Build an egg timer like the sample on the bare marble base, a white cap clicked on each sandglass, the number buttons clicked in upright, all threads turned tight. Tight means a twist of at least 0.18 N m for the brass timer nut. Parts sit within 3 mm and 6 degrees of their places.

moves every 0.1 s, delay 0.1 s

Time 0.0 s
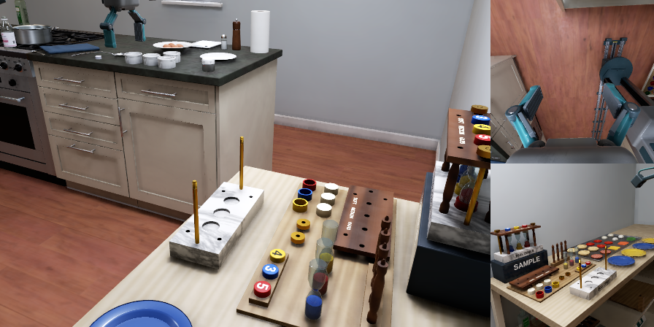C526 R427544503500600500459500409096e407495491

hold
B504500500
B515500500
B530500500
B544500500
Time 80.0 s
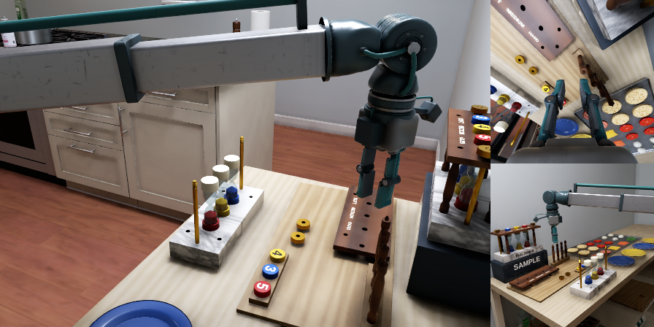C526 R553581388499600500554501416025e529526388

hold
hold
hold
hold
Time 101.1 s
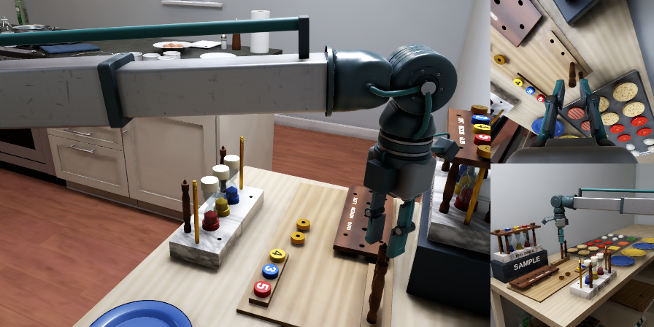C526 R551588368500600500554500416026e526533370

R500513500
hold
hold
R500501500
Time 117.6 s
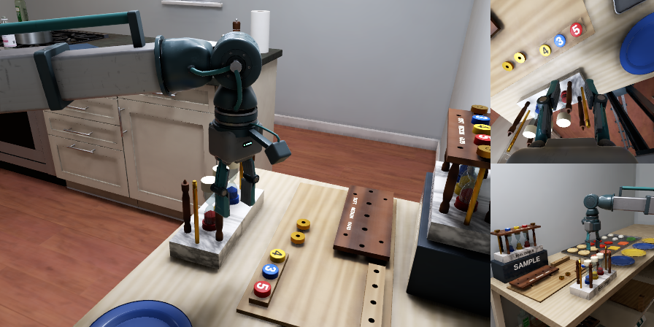C526 R498589391500600500424500435042e472533392

R525550461500528500500
R522548465500525500500
R517540473499519499500
R511530482499513499500
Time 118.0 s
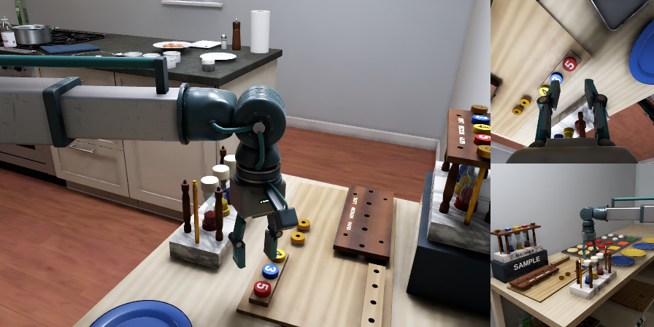C526 R506605379499600501408500461042e481547381

R506519490
R503509496500504500500
hold
hold
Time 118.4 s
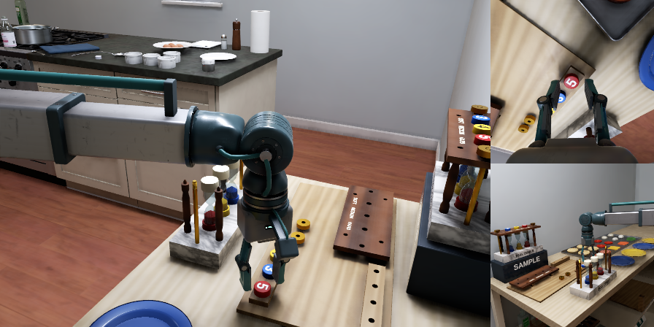C526 R508611376500600500405500469042e483553378

R500501500500500500500
hold
R500500500
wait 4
R500503501
R500507501
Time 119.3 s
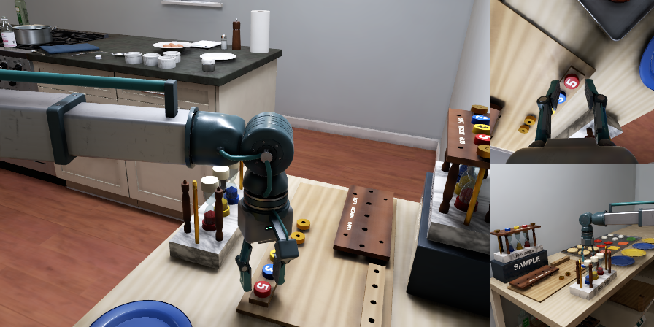C526 R508611376500600500405500469042e484554378

R500510501
R500510500
R500507500
R500504500
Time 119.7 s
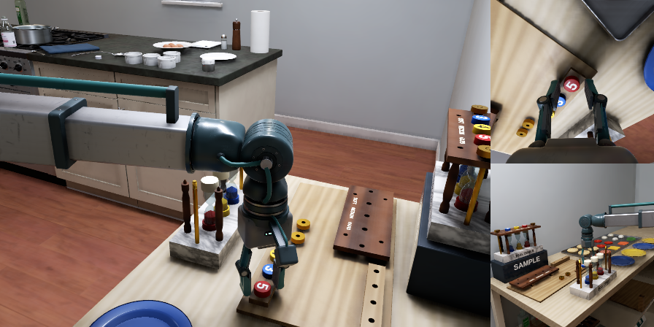C526 R508614376500600500405500469042e484556378

R500502500
R500501500500500500473
hold
hold
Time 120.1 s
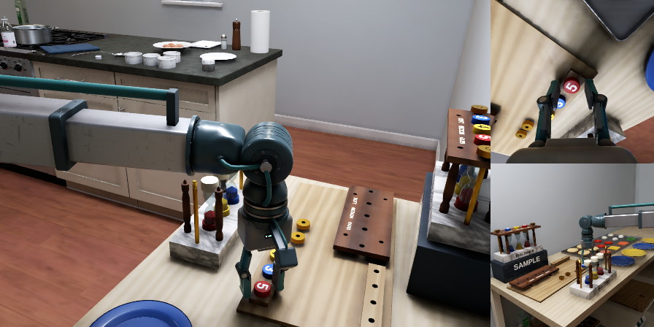C526 R508615376500600500405500469042e484557378

hold
hold
hold
hold
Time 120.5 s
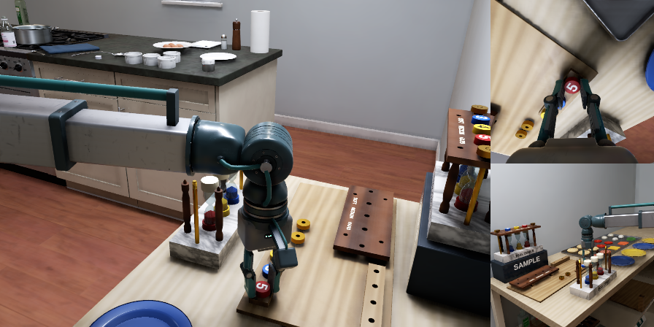C526 R508615376500600500405500469026e484557378

hold
R500499500
R500494500
R500487501
R503475502
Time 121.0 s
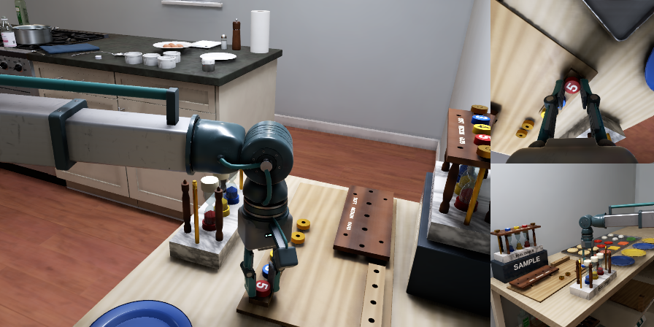C526 R508614376500600500405500469026e484557378

R507467506
R518470514
R530478523
R542488532500499500500
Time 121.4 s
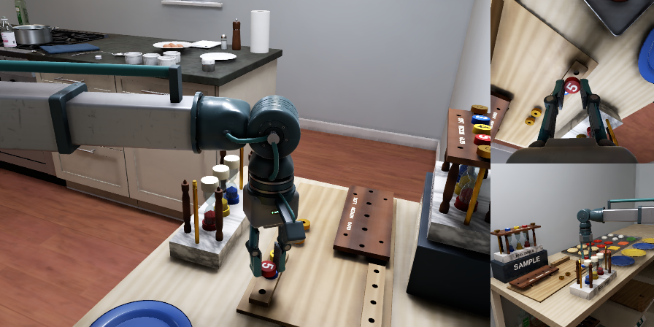C526 R511605378500600500405500469026e485549379

R550495538
R553498542
R555500543
R555500543
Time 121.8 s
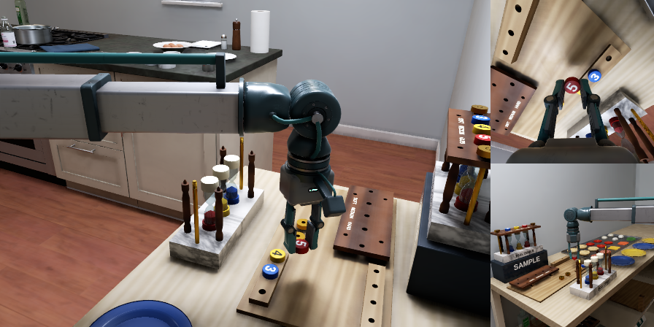C526 R527603390500600500405500468026e500546389

R555500543
R555500543500499500500
R555501542
R551506540
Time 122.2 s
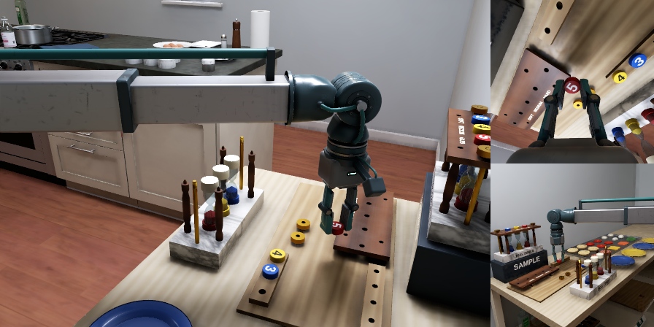C526 R544603404500600500405499468026e517546401

R545512535
R534515527
R523515518
R512510509
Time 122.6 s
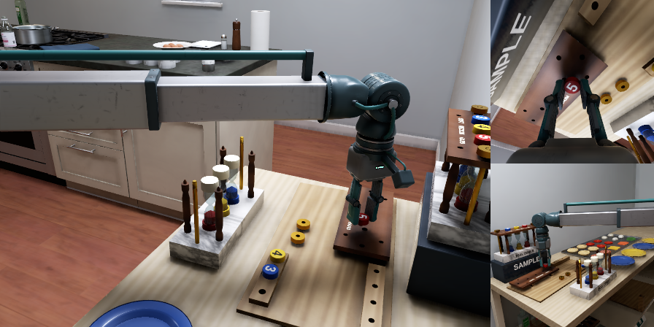C526 R558606415499600499405499468026e532549412

hold
R501502502
hold
hold
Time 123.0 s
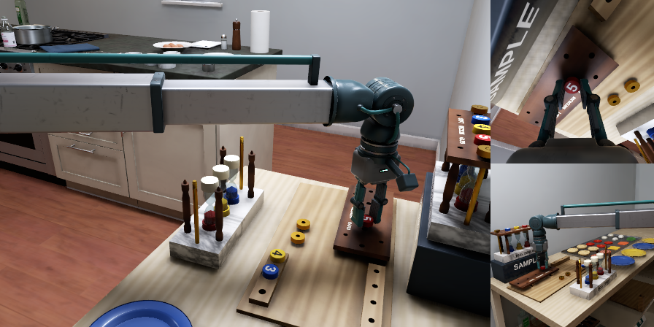C526 R560608417500600500405500468026e535551414

hold
R500501500
R501503500501500501500
R501505500
R501507500
R500511500
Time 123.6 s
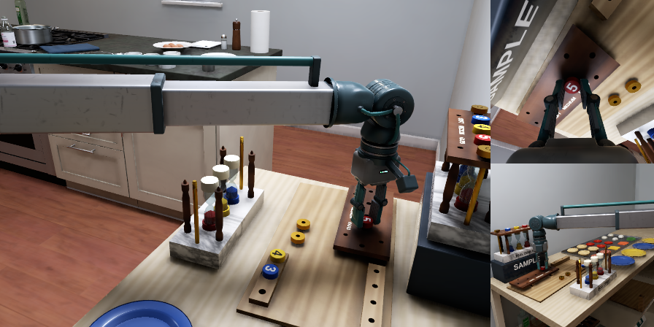C526 R560609417499600500405499468026e535552414

R500515500
R500517500
R500517500
hold
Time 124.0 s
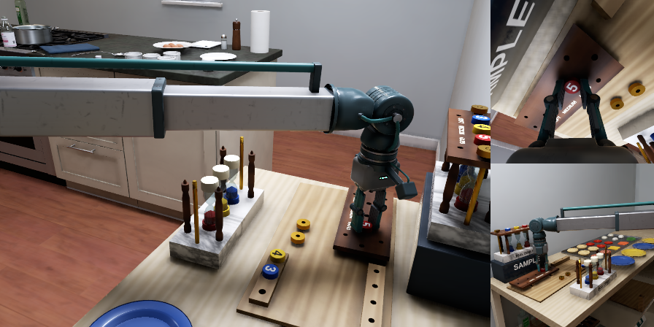C526 R560612417499600501405499468026e536555414

R500515500
R500509500
R500502500
R500500500
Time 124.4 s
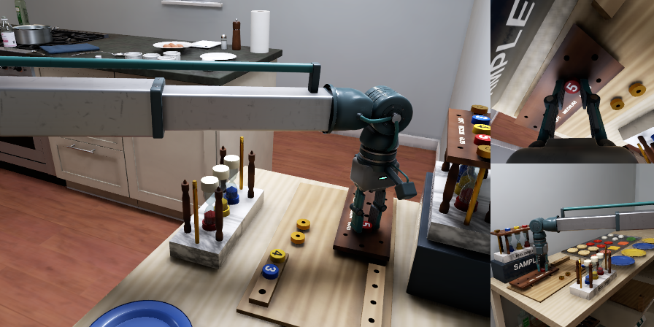C526 R560612417500600501405500468026e536555414

hold
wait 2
R500500500500500501512
hold
hold
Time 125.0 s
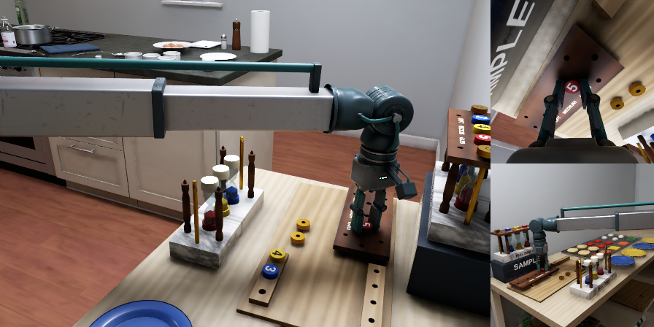C526 R560612417499600501405499468026e535554414

hold
hold
hold
R500497500
R500490500500500499500
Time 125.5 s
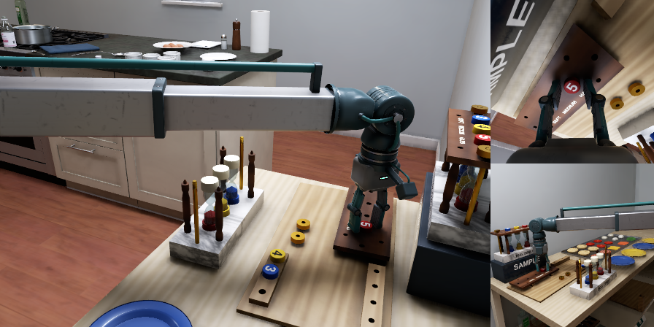C526 R560612417498600501405499468038e536554414

R498482499
R494474497
R484475490500500499500
R471482482
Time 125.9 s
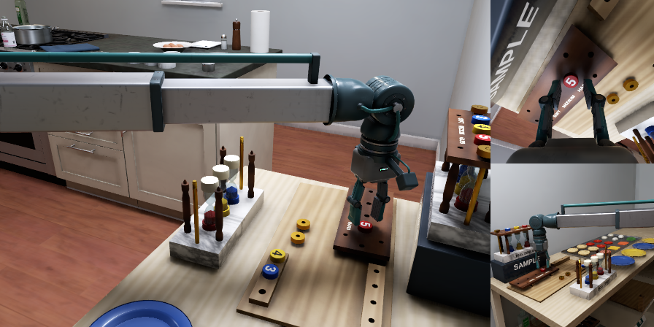C526 R559606417499600501405500468038e535550414

R457491473500500500503
R447497467500501500500
R442499463500501500504
R440500462
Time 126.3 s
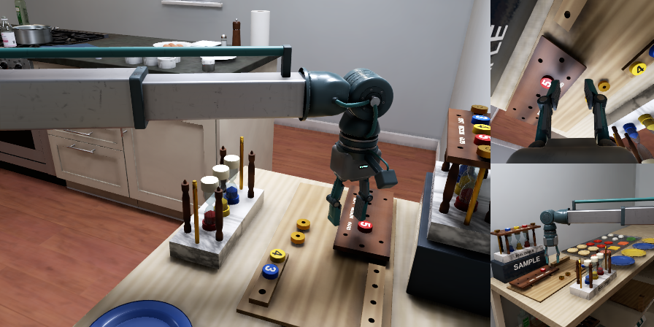C526 R546603408500600501405500468042e523546407

R439501462
R439502462
R442508464
R447517467499501500500
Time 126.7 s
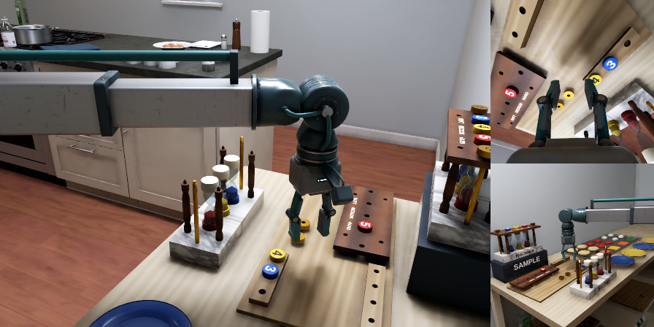C526 R527603396500600501405500468042e504547396

R458523473
R470523481
R482516488
R491509495
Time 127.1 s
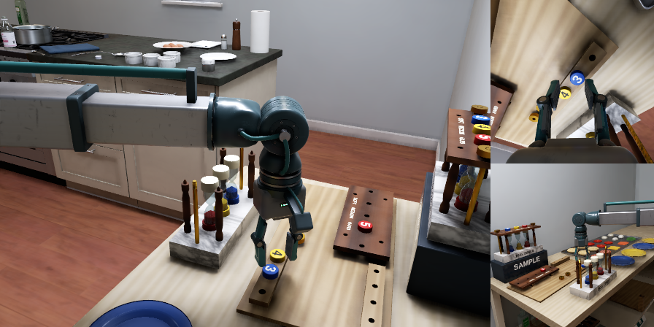C526 R514610387500600500405500469042e489552388

R496504498
hold
hold
hold
R500504501
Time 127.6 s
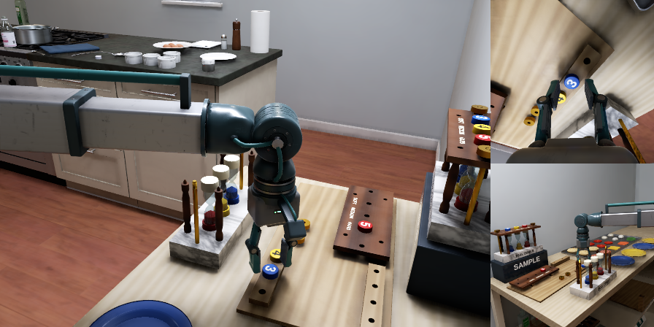C526 R512611386500600500405500469042e487554387

R500508501
R500511501
R500511500
R500508500
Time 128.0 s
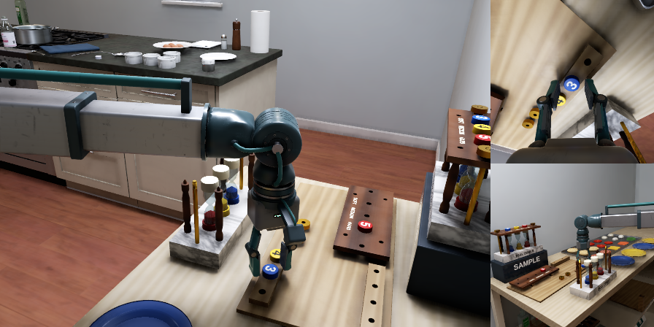C526 R512614386500600500405500469042e487555387

hold
hold
R501501500500500500473
hold
hold
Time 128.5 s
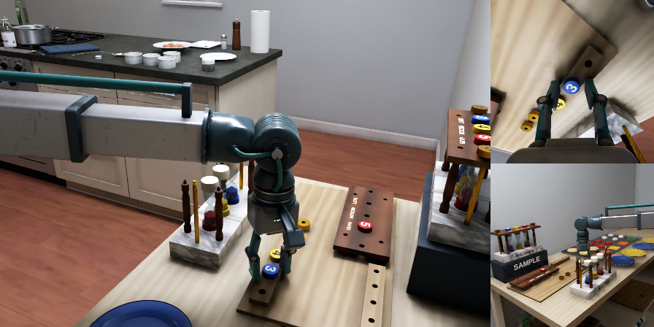C526 R512615386500600500405500469043e487557387

R500500500
hold
hold
R500499500
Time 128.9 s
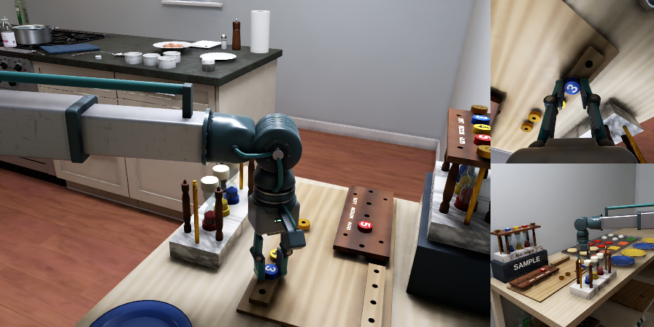C526 R512615386500600500405500469027e487557387

R500493500
R500486501
R502475503
R506467507
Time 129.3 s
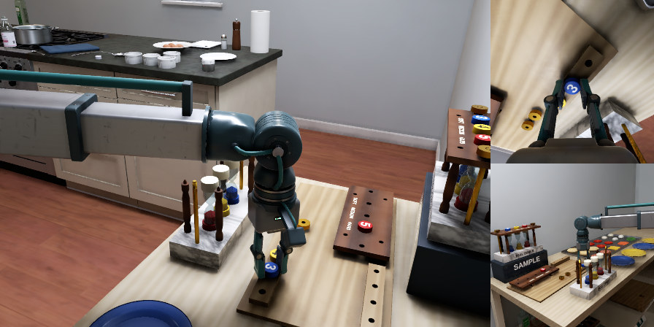C526 R512614386500600500405500469026e487556387

R517470517
R529478527
R540488538
R547495544
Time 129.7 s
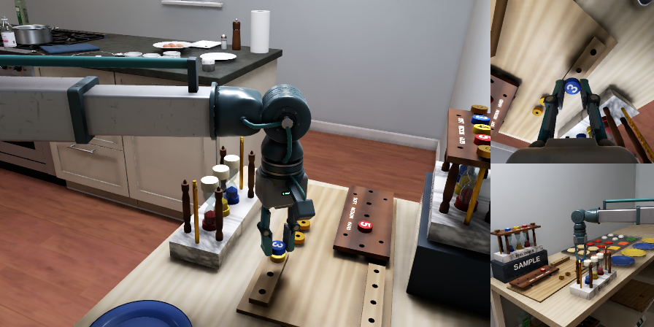C526 R516604391500600500405500469026e491548391

R550498548
R551500549
R551500549
R551500549
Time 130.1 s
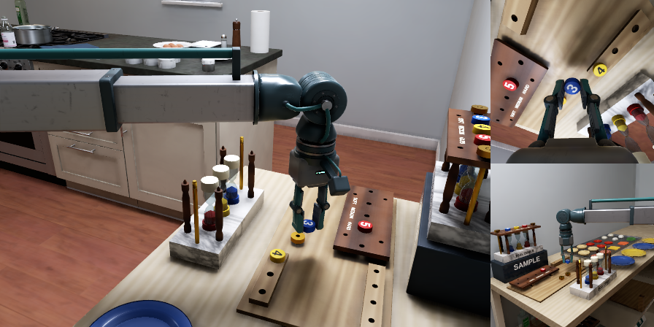C526 R531603405500600500405500469026e506547404

R551500549
R551500550
R551500550
R551501549500501500500
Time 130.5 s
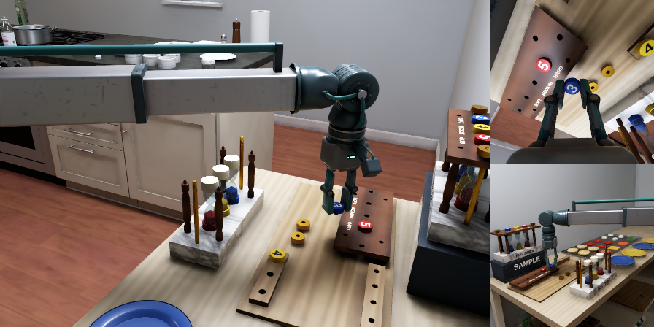C526 R547603421500600500405500469026e523547418

R548506546
R543511541
R532515531
R521515520
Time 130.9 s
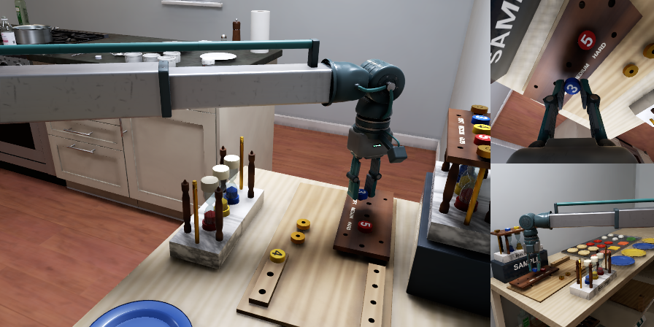C526 R563605436499600499405499470026e538548432

R511511511
hold
hold
hold
